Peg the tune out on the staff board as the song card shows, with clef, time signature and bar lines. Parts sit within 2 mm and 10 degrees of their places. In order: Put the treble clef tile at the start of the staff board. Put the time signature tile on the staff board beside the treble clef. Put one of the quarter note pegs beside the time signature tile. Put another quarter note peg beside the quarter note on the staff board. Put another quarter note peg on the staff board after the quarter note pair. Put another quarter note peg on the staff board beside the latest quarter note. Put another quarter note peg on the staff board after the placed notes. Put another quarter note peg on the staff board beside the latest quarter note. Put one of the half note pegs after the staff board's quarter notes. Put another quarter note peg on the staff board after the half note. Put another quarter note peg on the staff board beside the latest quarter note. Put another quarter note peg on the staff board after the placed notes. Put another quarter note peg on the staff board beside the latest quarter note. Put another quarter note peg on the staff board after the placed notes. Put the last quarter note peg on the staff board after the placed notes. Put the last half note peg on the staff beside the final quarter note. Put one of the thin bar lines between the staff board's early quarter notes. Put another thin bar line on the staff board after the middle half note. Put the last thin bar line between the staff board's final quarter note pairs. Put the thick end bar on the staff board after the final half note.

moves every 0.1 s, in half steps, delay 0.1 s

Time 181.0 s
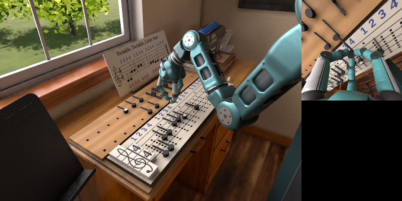C533 R523612429498600500594501466015t500485651i513508650m486508651e563591373

R605502521
R594508519500500500500
R578514516
R553522512
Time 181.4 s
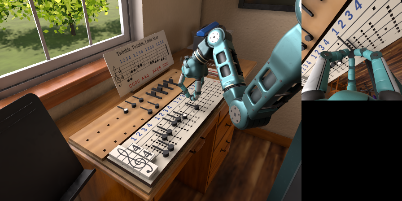C533 R541612433498600500594502466015t500485651i513508650m486508651e569591373

R528524508
R511522502
R502514500
R500510500
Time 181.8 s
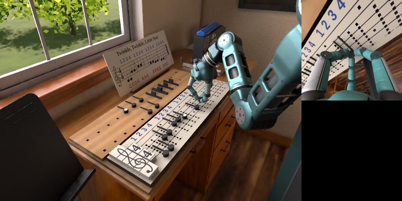C533 R549616435498600500594502466015t500485651i513508650m486508651e572592372

hold
R500502500
hold
hold
R500502498
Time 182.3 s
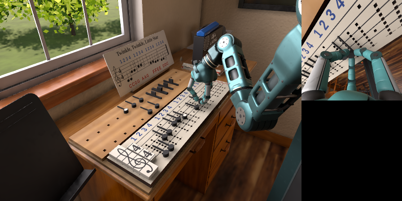C533 R549618435498600500594502466015t500485651i513508650m486508651e572592371

R498504498
R498508500
R500510500
R500512500
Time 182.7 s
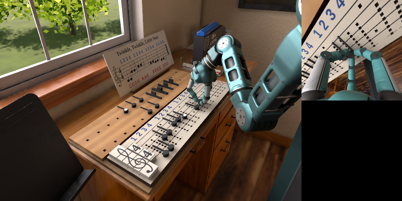C533 R548619435498600500594502466015t500485651i513508650m486508651e572593371

R500512500
R500512500
R500510500
R500506500
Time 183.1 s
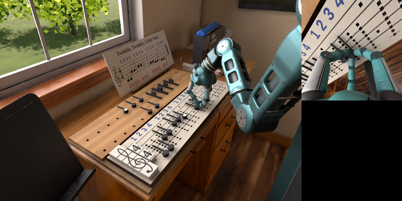C533 R548622435498600500594502466015t500485651i513508650m486508651e572593370

hold
hold
R500502500t500506498i493496497m508495496
Rt500501499i498499499m502499499
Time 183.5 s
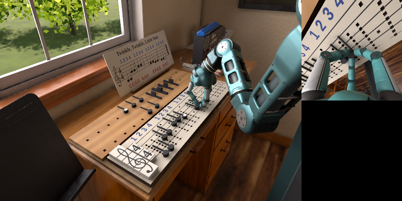C533 R548622435498600500594502466015t500484651i513508650m486508651e572593370

Rt500499500i501500500m499500500
Rt500499500i501501500m499501500
Rt500498500i502501500m498501500
R500498498t500498500i502501500m498501500
R500486498t500496500i503502500m497502500
R500472500t500496500i503502500
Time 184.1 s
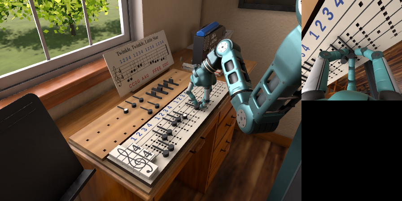C533 R548622435498600500594502466020t500482651i516509651m484509651e572593369

R494464499t500496501i504502501m497502501
R481462497t500497501m497502501
R458466493t500497501i503502501
R435470488i502501501m498501501
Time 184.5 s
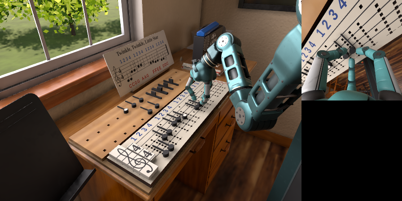C533 R546615434498600500594502466030t500477652i520511651m480512652e570592373

R412482484
R397492480
R391500477
R389500478500500498500
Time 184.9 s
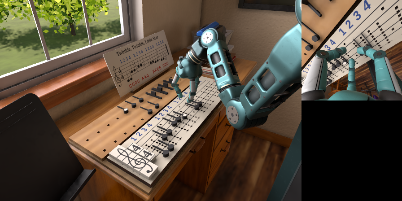C533 R531612432499600500594501466033t500475652i521512652m479512652e565591373

R391500477
R393502479500502500500
R406510481
R420518485
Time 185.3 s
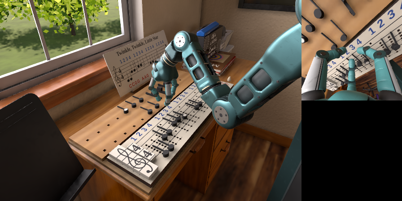C533 R508612427500600500594500466033t500475652i521512652m478512653e554589373

R448524490
R471526495
R489522498
R498514498500500500500
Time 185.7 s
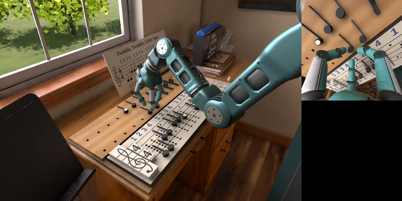C533 R496617425500600500594500465033t500475652i521512652m478512653e549588372

R500508500
R500506500
hold
hold
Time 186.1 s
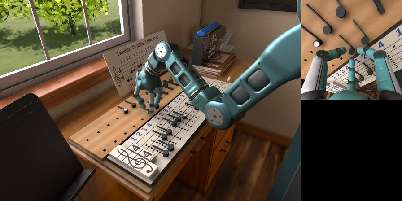C533 R496619425500600500594500465033t500475652i521512652m478512653e550588372

hold
R500512498t500503500i498499500m503499500
R500524498t500508500i493496500m507496500
R500522498t500502499i499499499m502499499
